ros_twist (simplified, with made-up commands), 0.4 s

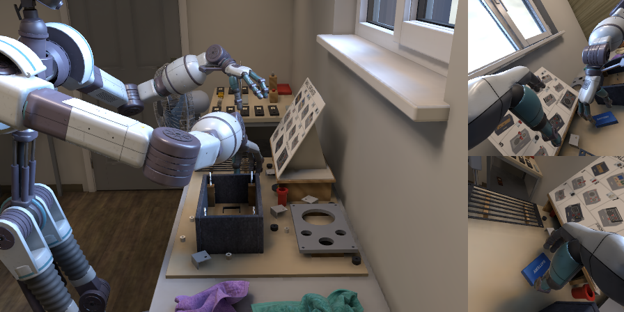R 640 204 928, 1 -1 -100, 59 81 -1, 82, tips 22 7 153, 34 108 154, 9 109 155. L 658 385 1163, 32 -35 -88, -58 66 -48, 119, tips 21 14 152, 30 -130 154, 6 -130 154. Base. Camera 629 -1273 1588, -2 93 -37, 100 1 -3

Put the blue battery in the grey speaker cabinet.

right_twist: {linear: {x: -0.001, y: 0.000, z: 0.012}, angular: {x: 0.01, y: 0.00, z: 1.16}}
right_gripper: {position: 0.068}
right_thumb: {thumb_x: 0.000, thumb_y: 0.010, thumb_z: 0.000}
right_index: {index_x: -0.001, index_y: -0.011, index_z: 0.000}
right_middle: {middle_x: 0.000, middle_y: -0.007, middle_z: 0.000}
left_twist: {linear: {x: 0.000, y: 0.000, z: 0.000}, angular: {x: 0.00, y: 0.00, z: 0.00}}
left_gripper: {position: 0.119}
left_thumb: {thumb_x: 0.000, thumb_y: 0.000, thumb_z: 0.000}
left_index: {index_x: 0.000, index_y: 0.000, index_z: 0.000}
left_middle: {middle_x: 0.000, middle_y: 0.000, middle_z: 0.000}
cmd_vel: {linear: {x: 0.000, y: 0.000}, angular: {z: 0.000}}
